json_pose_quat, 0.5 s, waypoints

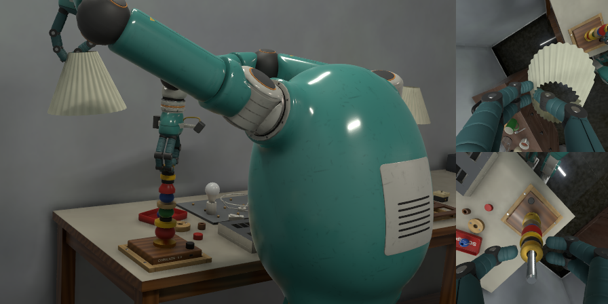R 368 148 224, 1 1 -100, -58 81 0, 36, tips 0 -28 129, 12 26 131, -12 26 130. L 391 423 502, 13 17 -98, -61 -76 -22, 0, tips 0 9 145, 12 -6 146, -12 -6 146. Base. Camera -885 1181 601, 70 -69 -19, -69 -72 7
{"right": {"position": [0.368, 0.148, 0.224], "rotation": [0.005, -0.306, 0.952, 0.002], "gripper": 0.036, "thumb": [0.000, -0.028, 0.129], "index": [0.012, 0.026, 0.131], "middle": [-0.012, 0.026, 0.130]}, "left": {"position": [0.391, 0.423, 0.502], "rotation": [0.103, -0.938, 0.329, -0.033], "gripper": 0.000, "thumb": [0.000, 0.009, 0.145], "index": [0.012, -0.006, 0.146], "middle": [-0.012, -0.006, 0.146]}, "base": [0.000, 0.000, 0.000]}

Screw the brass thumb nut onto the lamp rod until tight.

{"right": {"position": [0.370, 0.148, 0.224], "rotation": [0.004, -0.771, 0.637, 0.002], "gripper": 0.037, "thumb": [0.000, -0.027, 0.129]}, "left": {"position": [0.391, 0.424, 0.502], "thumb": [0.000, 0.001, 0.141], "index": [0.012, 0.000, 0.144], "middle": [-0.012, -0.002, 0.144]}}
